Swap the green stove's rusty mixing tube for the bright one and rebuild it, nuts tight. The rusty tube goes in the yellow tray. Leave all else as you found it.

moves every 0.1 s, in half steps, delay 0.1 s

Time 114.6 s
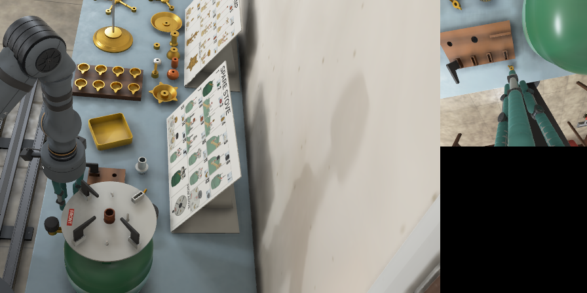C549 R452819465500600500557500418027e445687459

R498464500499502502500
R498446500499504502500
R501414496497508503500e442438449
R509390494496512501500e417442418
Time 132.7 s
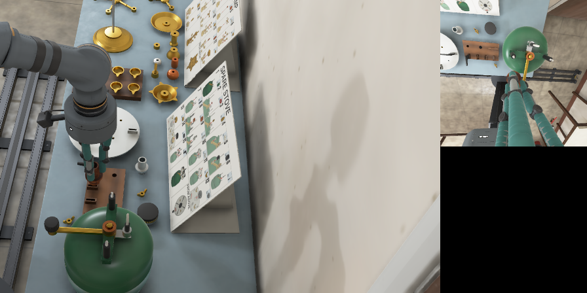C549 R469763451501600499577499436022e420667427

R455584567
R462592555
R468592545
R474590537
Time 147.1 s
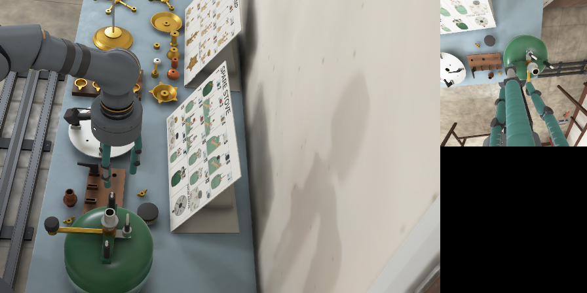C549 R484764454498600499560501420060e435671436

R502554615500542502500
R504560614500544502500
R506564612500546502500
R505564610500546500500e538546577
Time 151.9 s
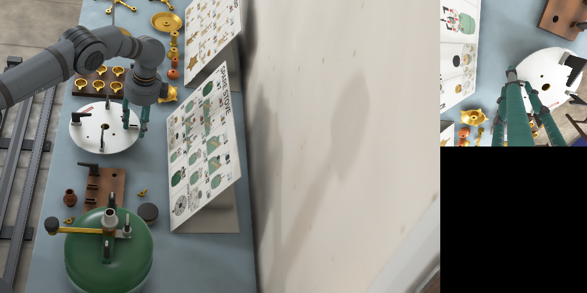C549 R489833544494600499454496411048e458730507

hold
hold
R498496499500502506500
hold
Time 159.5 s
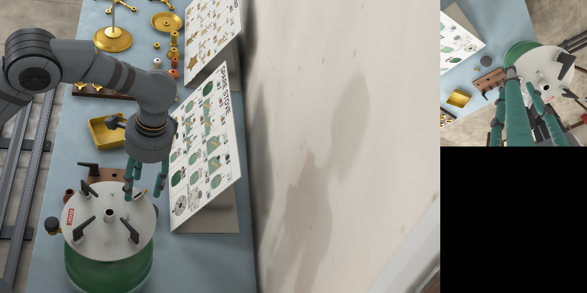C549 R499773447494600494531496405060e449677438

R457406527502500500500
R435432543
R413472557500500500500
R408516560500500500500
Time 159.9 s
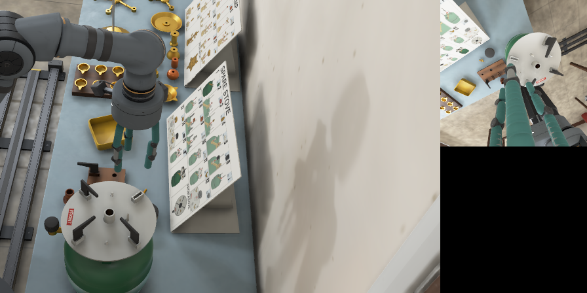C549 R488753454496600495530496405060e433669439

R415554557502500500500
R427580547
R438594539504502501500
R447602536e511508518
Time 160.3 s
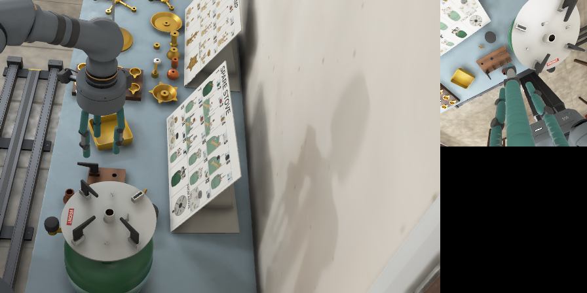C549 R470767466498600495530496405060e426667442

R452606531504502499500
R457610527
R460610529504500499500
R460608529506500499500
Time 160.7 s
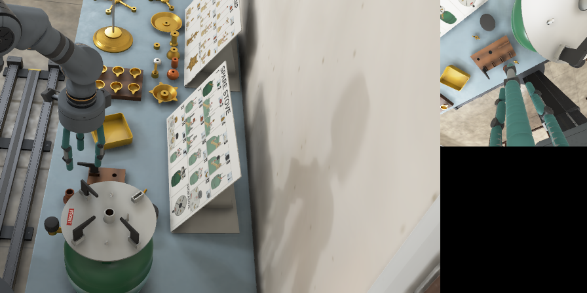C549 R461788472498600497529497404060e431670449

R459608527e540554566
R465602523503500497500e531564566
R472594519e520572555
R481582513
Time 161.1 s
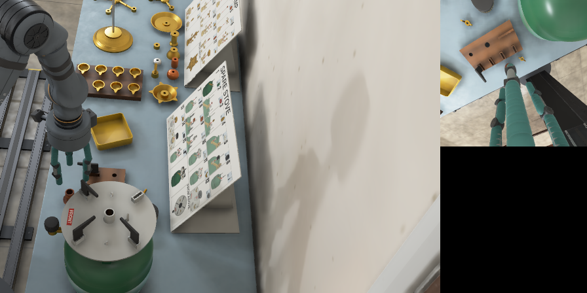C549 R452812478499600498529498404060e440681465

R489570507
R497548503
R500522500
hold
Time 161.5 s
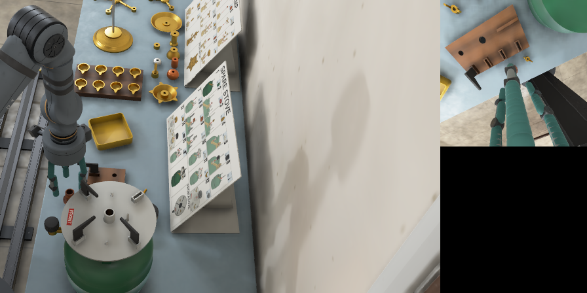C549 R449827480499600499529499404060e444695473

hold
hold
hold
hold
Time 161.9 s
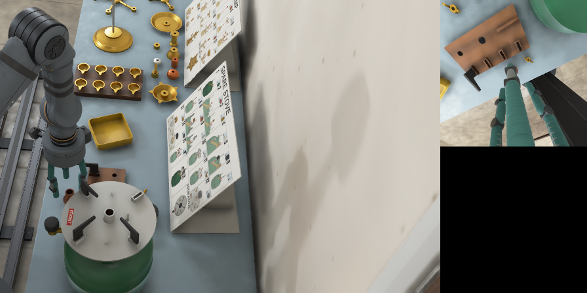C549 R449828480500600499530500404060e444695473

R502500501
hold
hold
hold
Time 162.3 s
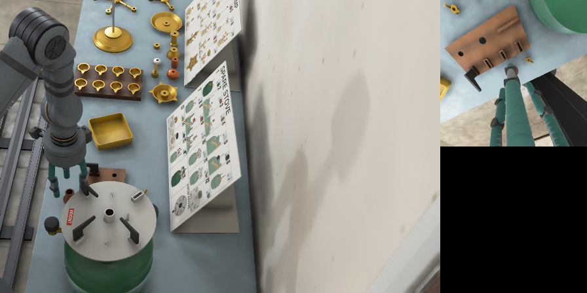C549 R450828480500600499529500404060e444695473

R500506500500500500476
R500512500
R500516502
R500518502
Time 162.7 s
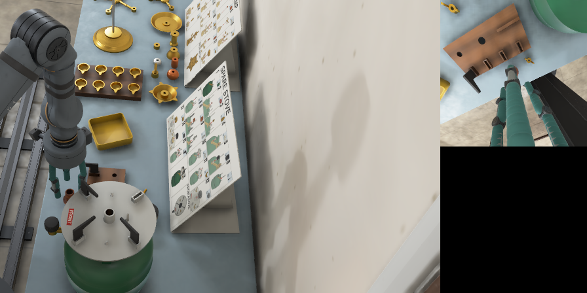C549 R450830480500600499530500404046e445697474

R500524500
R500532500
R500532500
R500524500
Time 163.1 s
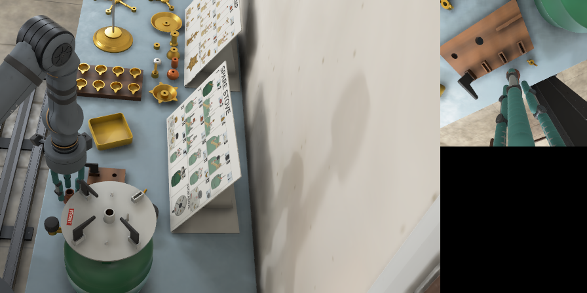C549 R450836480499600499529499404036e447703476

R500512500
hold
hold
R500500500502500500474
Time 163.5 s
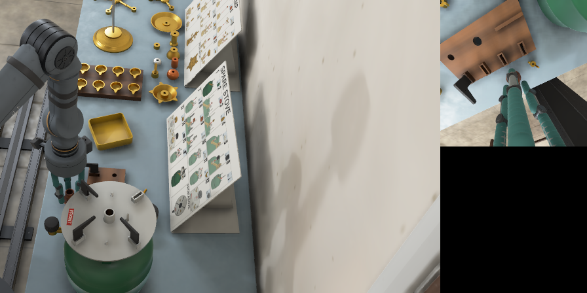C549 R450838480500600499529500404036e447704477

hold
hold
hold
hold
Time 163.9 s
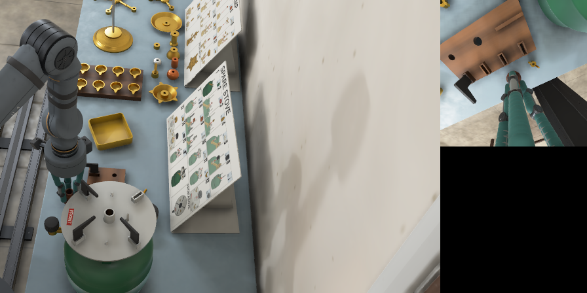C549 R450838480500600500530500404023e447704477

hold
hold
hold
R500496500
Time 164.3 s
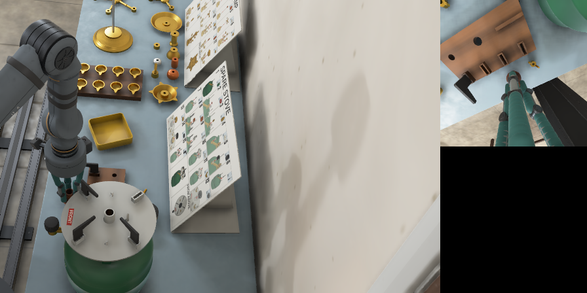C549 R450838480500600500530500404022e447704477

R500472500
R500444502
R502418510
R506406523
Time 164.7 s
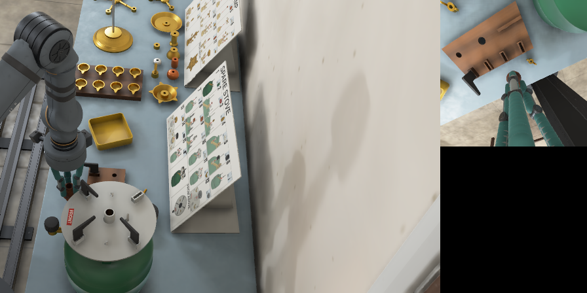C549 R450826481500600501529500404022e444694473

R513416550
R520436578
R526464595
R528490600
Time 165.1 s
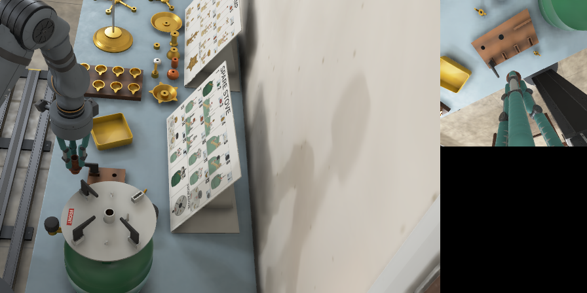C549 R453812493500600500529500404022e439684472

R527506598
R526514593
R522518587
R521522581
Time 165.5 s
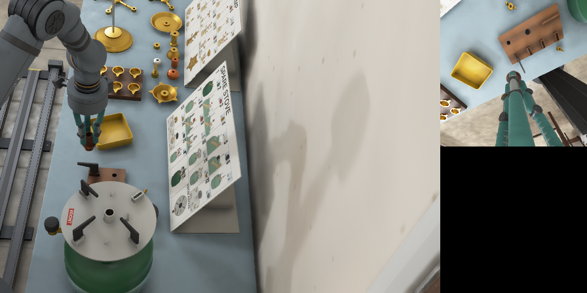C549 R460815516499600499529499404022e442692488

R521524573
R520526569
R518526563
R515526558
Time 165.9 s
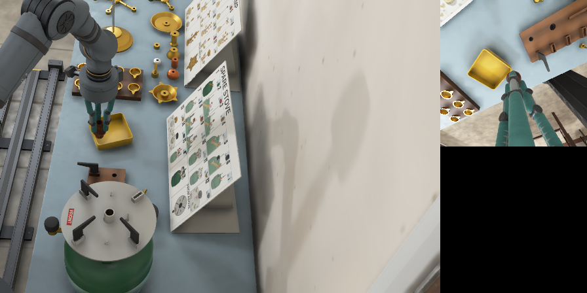C549 R464821532499600499529499404022e444702499

R513524552
R512522548
R513524542
R510528532
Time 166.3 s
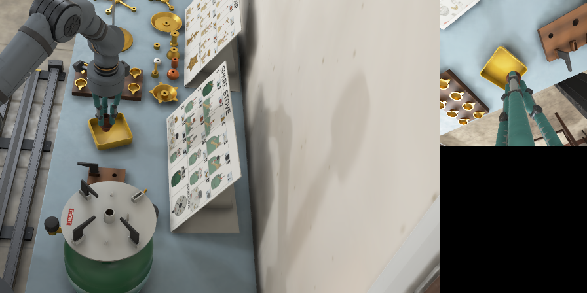C549 R467826542500600499529499404022e445710507

R505532521
R503532512
R501528506
R500524502
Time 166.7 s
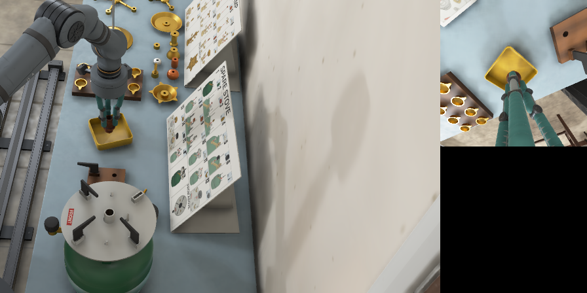C549 R468833546500600500529500404022e446716510

R500520500
R500516500
hold
hold
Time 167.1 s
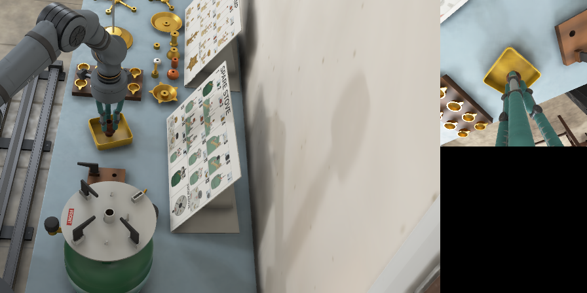C549 R468837546500600500529500404022e446720511

R502502500500500500514
hold
R500500500
hold
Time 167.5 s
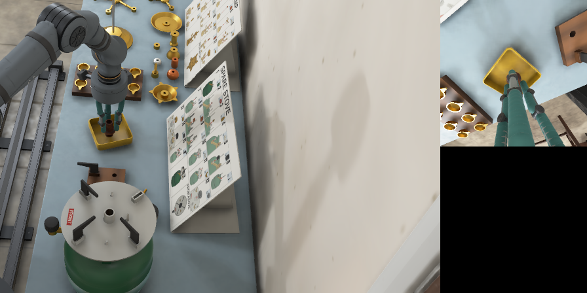C549 R468837546500600500529500404036e447720511

R500494500
R500472500
R499448496
R494436475500498500500
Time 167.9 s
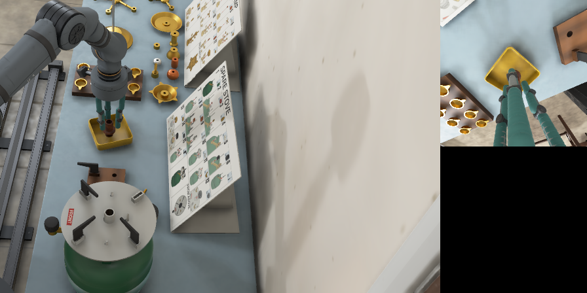C549 R468831545500600500529500404036e446715510

R490436451500494500500
R483460418499492502500
R479488392499488502500
R476500380498486500500
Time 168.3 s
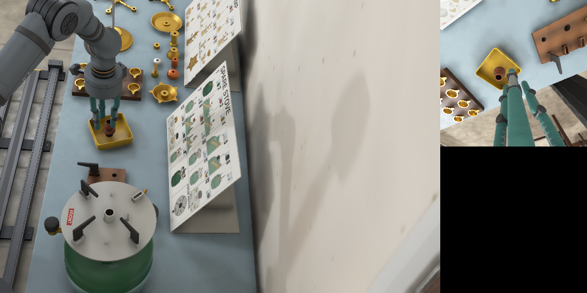C549 R465822532500600500534500406036e445704502

R475500378498486500500
R476502380499484502500
R476502380499484502500
R476504380498484500500
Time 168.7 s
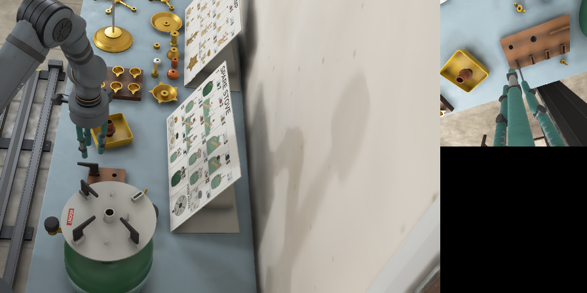C549 R459822502500600501547501411036e445694482

R476506382498484500500
R476512382498484500500
R477518384499486502500
R479532402499490502500
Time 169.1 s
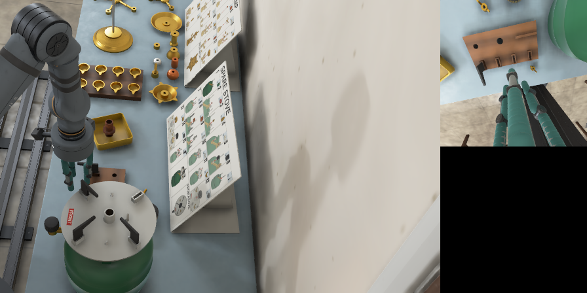C549 R453825476501600501557500418036e447692469

R484544421499494502500
R490554453498496500500
R497552480
R499532496
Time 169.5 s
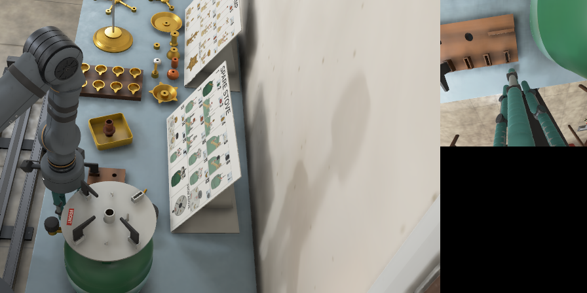C549 R451836465500600501560501420036e453702466

R500510502
hold
hold
R500506500500500500491
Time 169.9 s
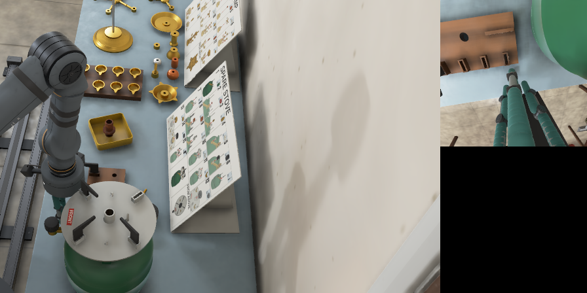C549 R451837465500600500560500420036e453703467

R502512500
R502512500
R501514498
R502520500
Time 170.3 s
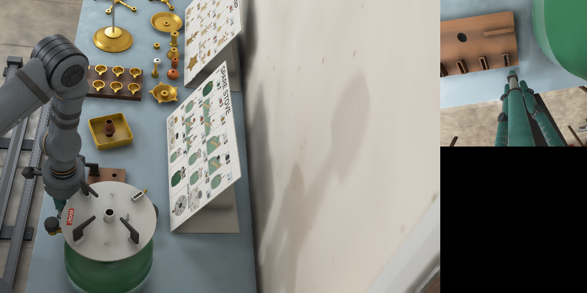C549 R451840465500600500560500420027e454706467

R500526500
R500524500
R500518500
R500510500
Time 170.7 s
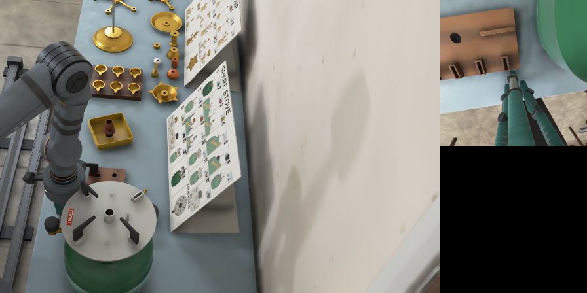C549 R451845465500600500560500420027e456712469

Re477500483
hold
Re480498485
hold
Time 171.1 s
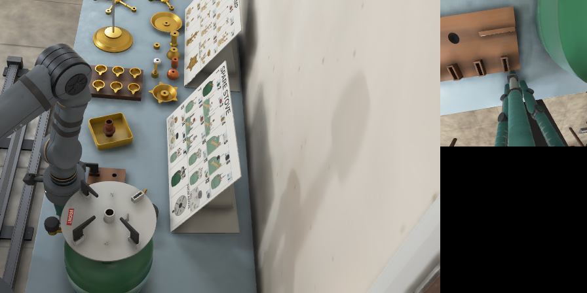C549 R451845465500600500560500420027e455712468

hold
R500500500498500500482
Re483500484
hold
hold
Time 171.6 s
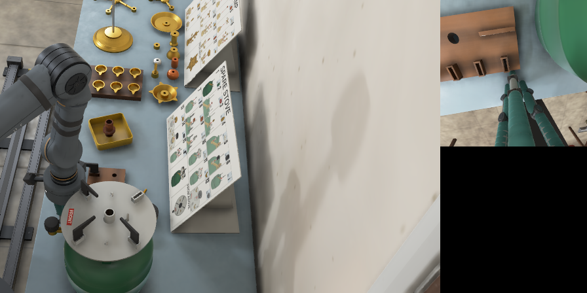C549 R451846465500600500560500420019e455712468

hold
hold
hold
hold
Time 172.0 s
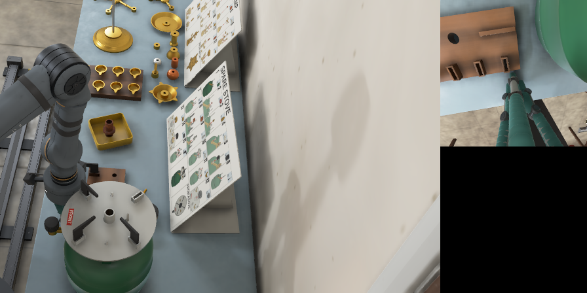C549 R451846465500600500560500420016e455712468

R500496500
R498470500500498500500e477470481
R498440500500494500500
R497412497500486500500
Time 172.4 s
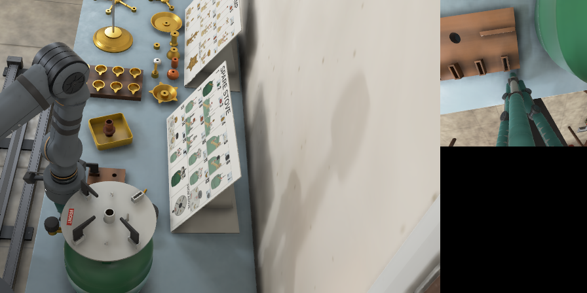C549 R451841465500600500561500421016e451705465

R501396498500478500500
R501386498500470502500
R501380496499462502500e437400429
R502376491498456500500e423414416
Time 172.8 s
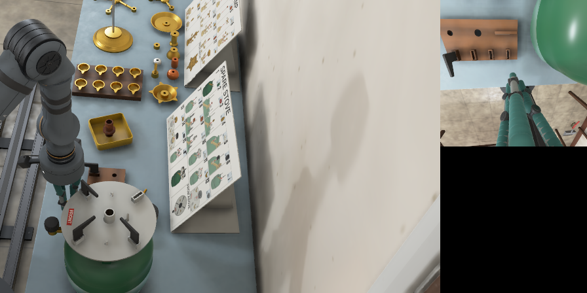C549 R452817465500600501575500434016e439682452

R505374488498454500500e423426414
R509374485499450502500
R514376482499448502500
R517380477498448500500
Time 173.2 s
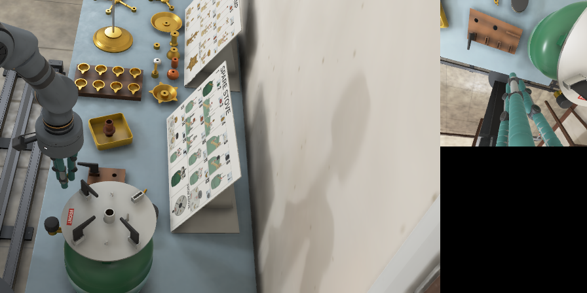C549 R453789462500600501594500465016e422668434

R519382470498446500500
R527386458498446500500
R538394445498446500500
R549418426498446500500
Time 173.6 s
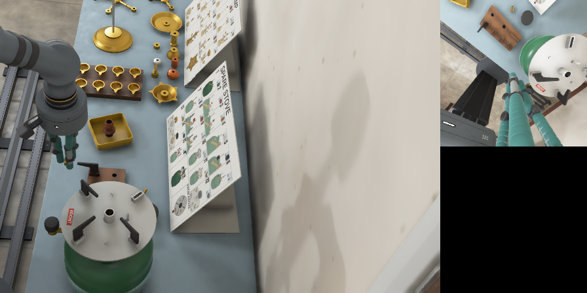C549 R458762454500600501600500505016e412665422

R560442411496448499500
R568470400498452499500
R570492395498456499500
R572508393498460499500
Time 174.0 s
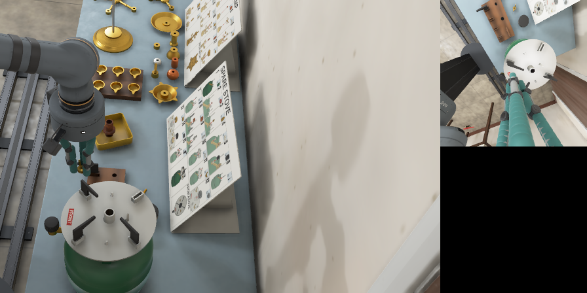C549 R471752434499600501591500542016e417666417

R566520403498466499500
R548544428497472497500
R531566453497480497500
R516572475497488497500
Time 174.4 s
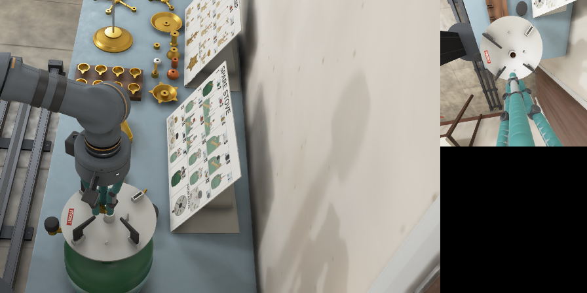C549 R483759416499600500578501563016e427670412

R506568492500496498500
R502558500
R500544500
R500524500
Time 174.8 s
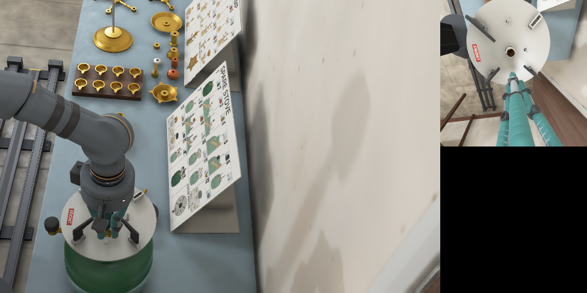C549 R484773414499600500576501565016e431673411

hold
hold
R500506500500484500500
R500514500500472500500
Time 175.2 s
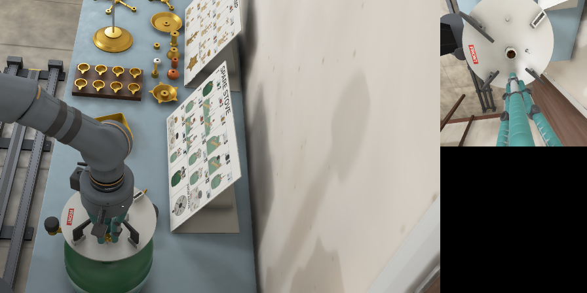C549 R484775413500600500575500566016e432673411

R500514500500480500500
R500510500
R498508500
R498508500
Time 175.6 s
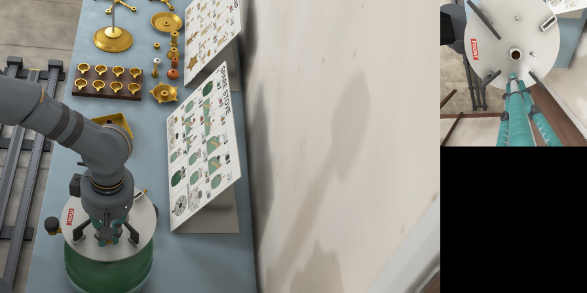C549 R484778414500600500566500575016e433674411

hold
hold
hold
R500504500
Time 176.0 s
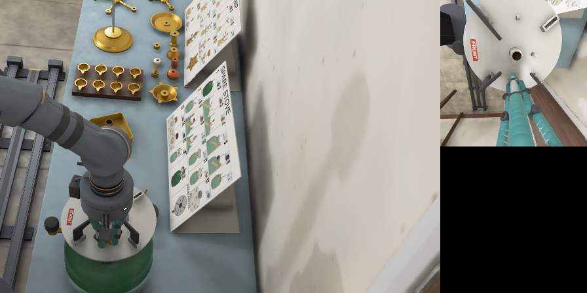C549 R484779414500600500566500575016e433674411

R500510500
hold
hold
R502502500501546498500
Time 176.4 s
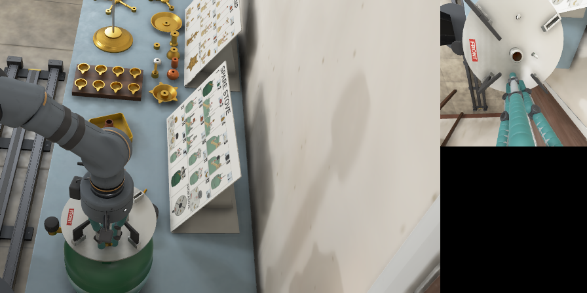C549 R484780414499600500566501575016e434675411

R502502500501594498500
R502502500502610500500
R502502500502614500500e497502497
R502502500500614500500
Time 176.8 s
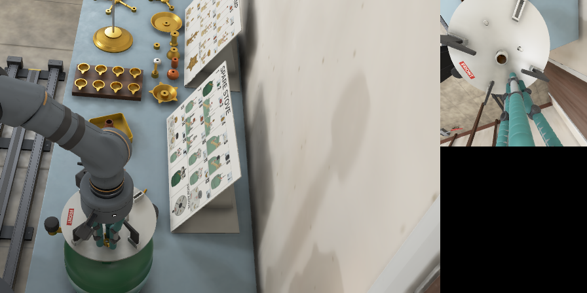C549 R484780413499600500598501518016e434674411

R502502500502612500500
R502502500501612498500
R502502500500612498500
R502502500502612500500
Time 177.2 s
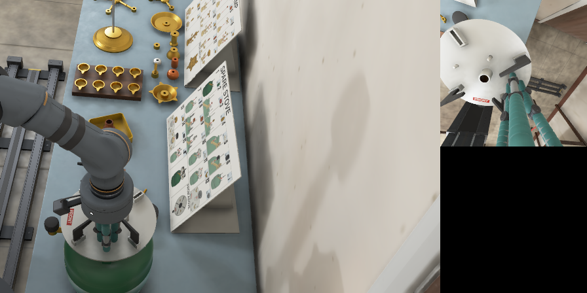C549 R484780413499600500577500437016e434674412

R500502500502612500500
R500502500500612498500
R500502500500612498500
R500502500500612500500
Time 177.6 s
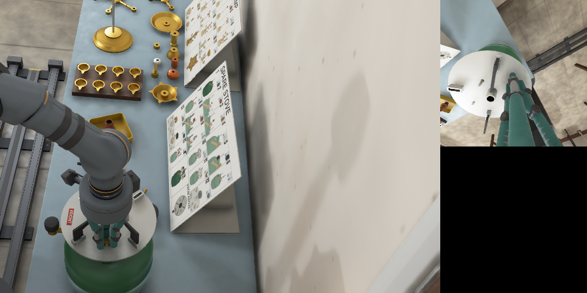C549 R483780413500600500502500400016e434673413

R500502500500612500500e500500500
R500502500500612500500
R500502500500612500500
R500502500500612500500
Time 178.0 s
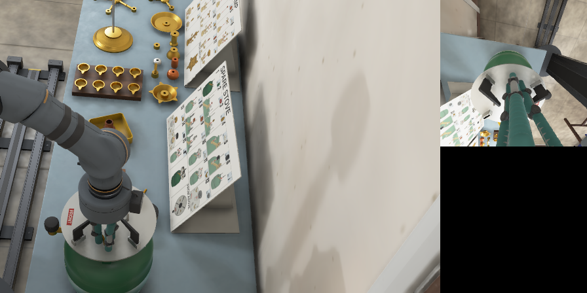C549 R483780413500600500425500433016e434672414

R500502500500610500500
R500502500502612500500
R500502500502612501500
R500502502502612501500
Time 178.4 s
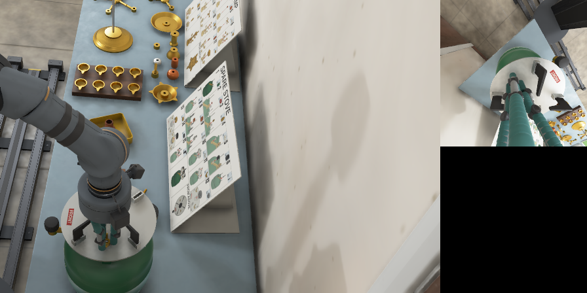C549 R483780413501600500401501513016e435671416

R500502502502612501500
R500502500502612501500e505500503
R502502500502612501500
R502502500502612500500
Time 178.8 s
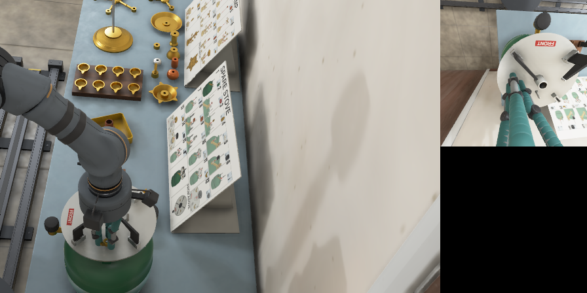C549 R483780414500600499445501584016e436671418

R502502500502604500500
R500502500502564500500
R500502500502522500500
hold
